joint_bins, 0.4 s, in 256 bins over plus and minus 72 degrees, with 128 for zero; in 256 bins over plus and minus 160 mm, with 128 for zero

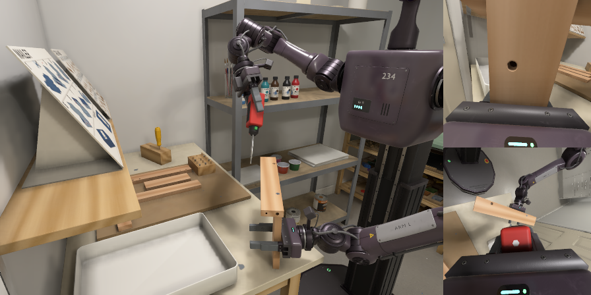R joints 141 56 -125 109 -55 47 -14, 464 -147 402, 0 56 -83, 15 82 55, 42. L joints 50 29 -117 80 59 -15 -117, 562 11 88, 85 -52 -3, -52 -86 1, 59. Torso joints 784. Base. Camera 894 484 574, -41 -84 -36, -90 44 -1

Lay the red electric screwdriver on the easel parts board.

105 161 131 139 134 107 69 74 128 128 128 128 128 128 128 115 129 128 128 128
